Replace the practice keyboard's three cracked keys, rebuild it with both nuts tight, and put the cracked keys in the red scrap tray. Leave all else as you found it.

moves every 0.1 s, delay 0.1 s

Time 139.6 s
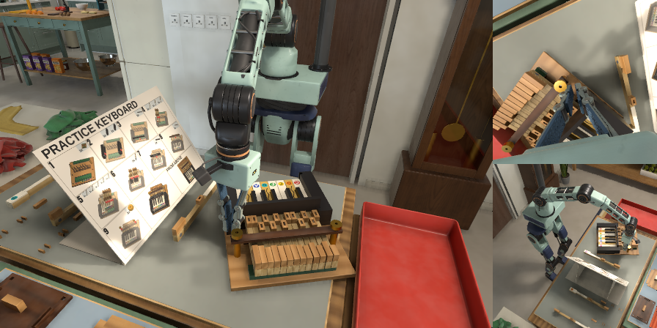C533 R493621378495600500403495524011e511511456

R499500500502442501500
R499500500502443501500
R500500501502442501500
R499501501502443501500
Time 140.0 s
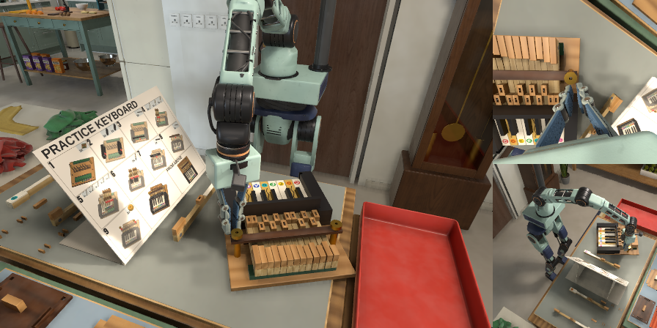C533 R493621378495600499414496449011e506512457

R499501500502447501500
R500500500502467500500
R500498499501488500500
R502497499
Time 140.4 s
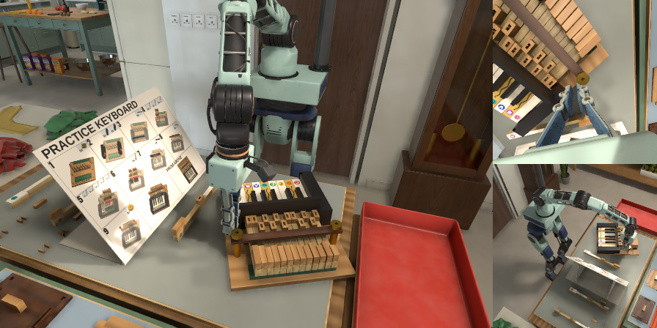C533 R493621379495600500468498405011e501513458

R503496500
R503494500
R503494499
R502495499
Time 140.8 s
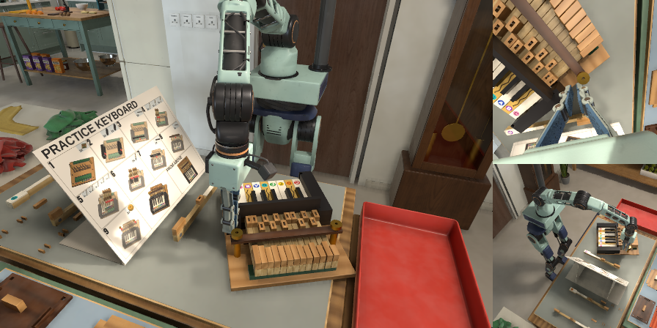C533 R493620379495600500470499405011e501513458

hold
hold
hold
R501488499499502500500
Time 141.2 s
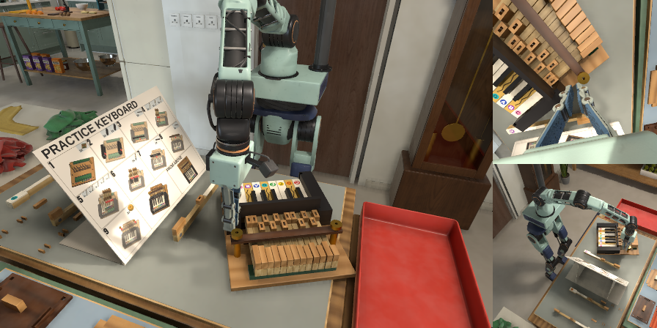C533 R493619379495600500470499405011e501512458

R500477502500505500500
R500477513500516499500
R498486524500527499540
R497494529500532498540
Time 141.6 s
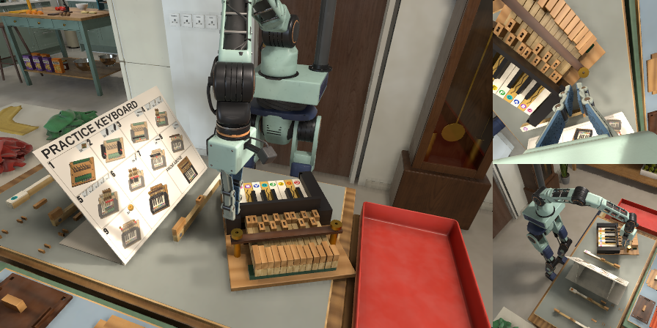C533 R493611384496600500449498414011e502503463

R498498529500533498540
R498500528500534498534
R499500528500533499500
R498501529501532499500
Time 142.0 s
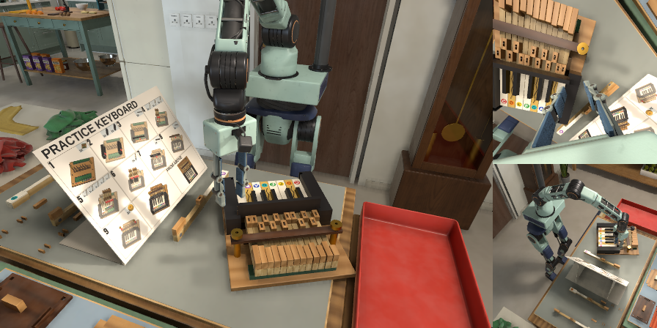C533 R492611396498600500414498449052e503493469

R498504528500532498500
R499511520500525499500
R499518513500517499500
R500514505501508500500
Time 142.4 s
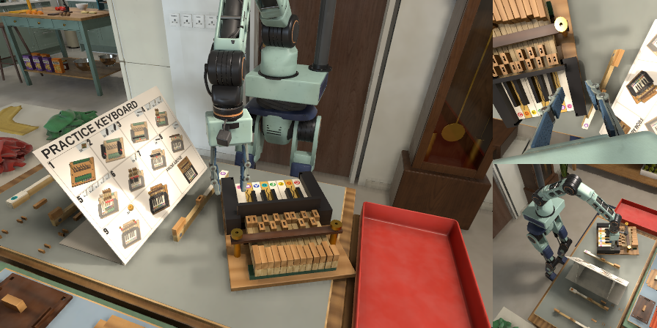C533 R492615405500600500401500485052e505489472

R500505502501502500500
hold
hold
R499507500
